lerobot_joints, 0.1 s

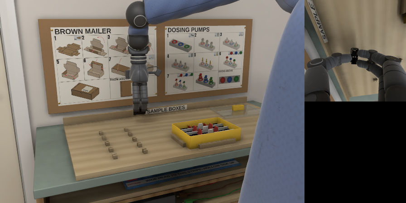R joints 119 10 -118 85 -70 30 2, 833 38 70, 0 1 -100, -95 32 0, 14, tips 0 -21 159, 15 15 160, -15 15 160. Torso joints 483. Base. Camera -125 426 364, 88 -41 -25, -42 -91 -1
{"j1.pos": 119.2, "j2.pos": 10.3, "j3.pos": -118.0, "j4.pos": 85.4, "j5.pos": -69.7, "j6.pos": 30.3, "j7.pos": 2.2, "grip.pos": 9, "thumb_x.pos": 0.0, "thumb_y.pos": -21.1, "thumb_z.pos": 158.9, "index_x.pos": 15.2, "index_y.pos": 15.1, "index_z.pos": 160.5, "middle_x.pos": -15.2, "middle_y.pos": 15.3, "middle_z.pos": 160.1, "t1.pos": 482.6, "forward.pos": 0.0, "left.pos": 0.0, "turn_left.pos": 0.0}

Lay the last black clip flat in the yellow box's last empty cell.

{"j1.pos": 121.3, "j2.pos": 12.5, "j3.pos": -116.7, "j4.pos": 90.2, "j5.pos": -70.3, "j6.pos": 30.4, "j7.pos": 2.0, "grip.pos": 0, "thumb_x.pos": 0.0, "thumb_y.pos": -13.2, "thumb_z.pos": 154.7, "index_x.pos": 15.2, "index_y.pos": 8.2, "index_z.pos": 157.4, "middle_x.pos": -15.2, "middle_y.pos": 10.2, "middle_z.pos": 157.5, "t1.pos": 482.3, "forward.pos": -0.1, "left.pos": 0.2, "turn_left.pos": 0.0}
